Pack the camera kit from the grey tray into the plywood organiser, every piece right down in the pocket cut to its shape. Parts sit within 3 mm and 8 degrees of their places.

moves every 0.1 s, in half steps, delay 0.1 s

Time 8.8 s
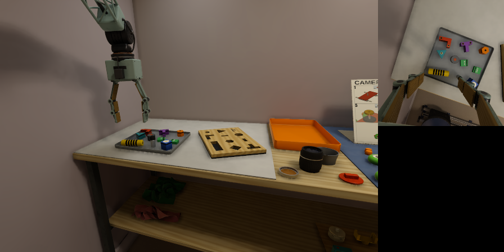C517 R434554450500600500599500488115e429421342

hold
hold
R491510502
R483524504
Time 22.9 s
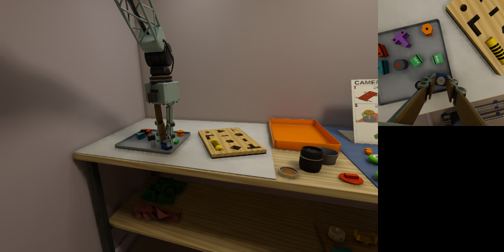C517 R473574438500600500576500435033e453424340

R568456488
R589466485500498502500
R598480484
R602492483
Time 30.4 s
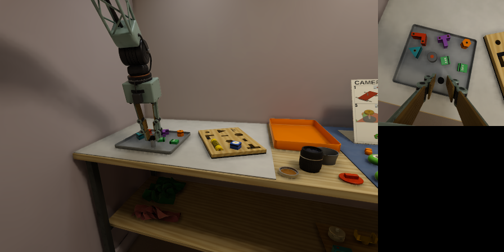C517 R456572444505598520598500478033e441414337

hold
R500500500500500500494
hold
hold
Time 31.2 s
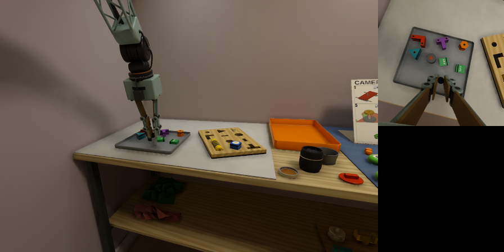C517 R460566446505598521598500478019e444413336

R592482549
R599490552
R601498553
R599502552
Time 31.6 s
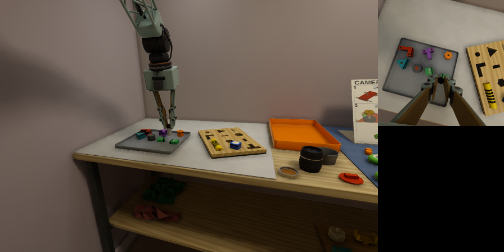C517 R477562455504598519598501478019e453421338

R599502552
R601506553
R595508551
R590510548
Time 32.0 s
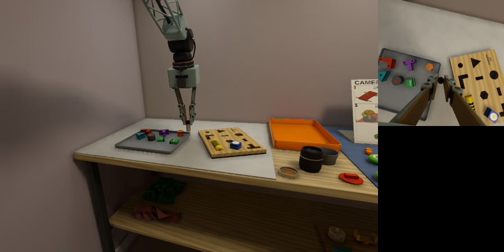C517 R502562467503598518598501478019e468444345

R579512544
R566516537
R545520526
R525522516
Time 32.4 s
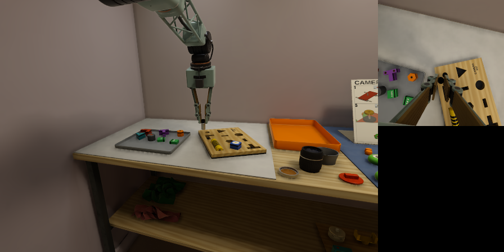C517 R517564475503598519598501478019e476468348

R510514508
R503508503
hold
hold
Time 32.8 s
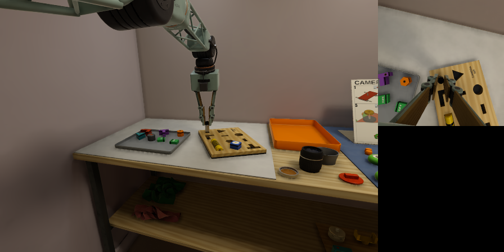C517 R519567476505598520598500478019e477470349

hold
R502504500500502502500
R502506500
R502512500
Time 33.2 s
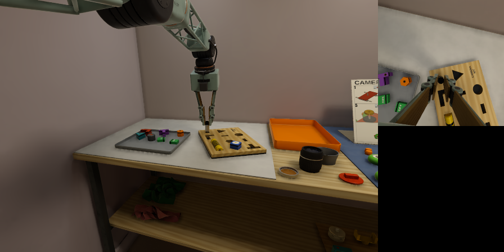C517 R520567476504598520597501477019e477472349

R500510502
R500512502
R500512500
R500512500
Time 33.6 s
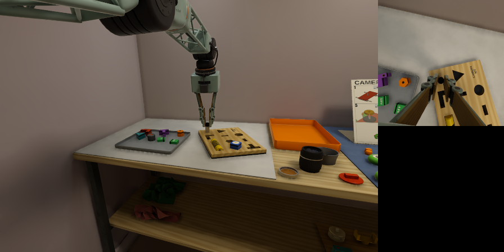C517 R520570477504598520597501477019e477474349

R500512500
R500510500
hold
hold
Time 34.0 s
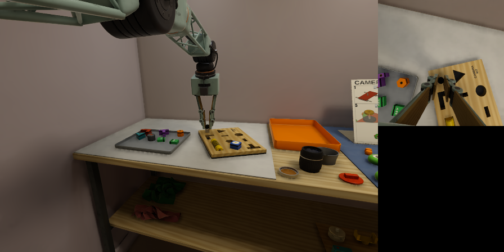C517 R520572477504598520597501477019e477474349

R500500500500500500510
R500500500500500500507
hold
hold
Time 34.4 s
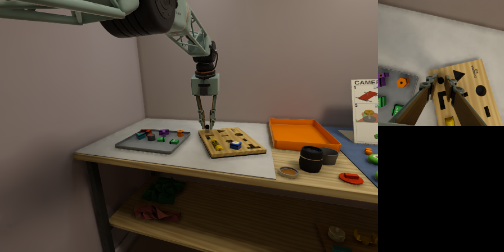C517 R520572477504598520597501477026e477474349

R500500500
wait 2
R498478500500500500540
R492458500500500500540
R464446505500500500540
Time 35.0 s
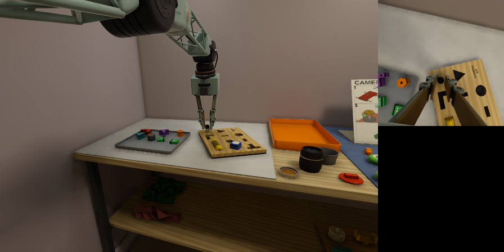C517 R519569477504598520597501477026e477471349

R432456510498500500540
R410470511496498499540
R401482513496498499540
R397494512496500501540
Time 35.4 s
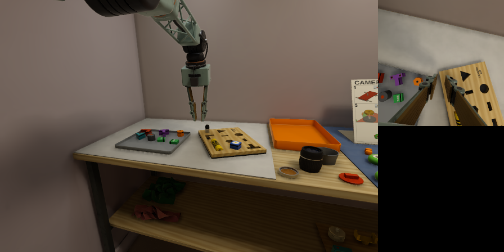C517 R504560479504598520598501478039e466462350

R395496512
R397498512498498502500
R397498514
R395502514498498502500
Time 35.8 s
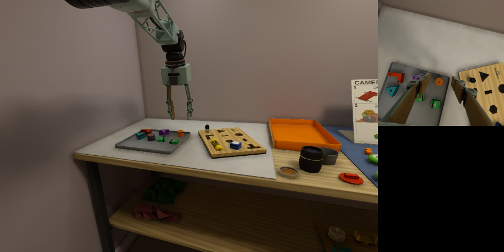C517 R481559482504598518598500478073e453459353

R395502512
R397502512498498502500
R399506515
R403516514498498502500
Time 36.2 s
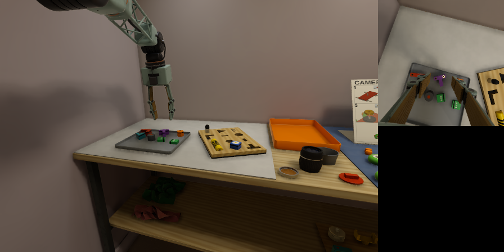C517 R458560485503599516598500479073e440462355

R410524511
R428536509
R451540508500500502500
R474536505
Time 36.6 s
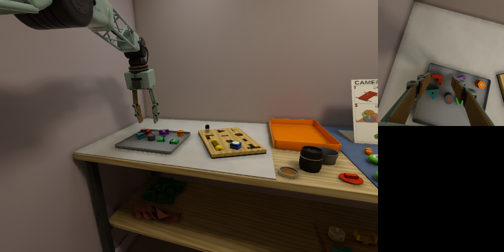C517 R440566488503599515598500480073e431471358

R491528502500498502500
R500512500
hold
R500502500500500502500
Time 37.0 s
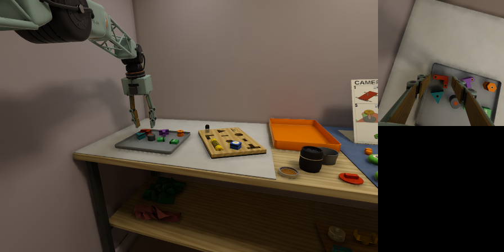C517 R438571488503599515598500480073e431474358

R500498500
hold
R500502500
R500514500
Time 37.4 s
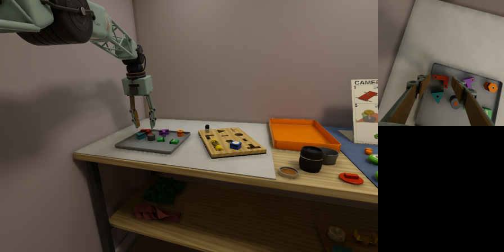C517 R438571488502599515598501480073e431475358

R500526500
R500526502
R500516502
R500508500
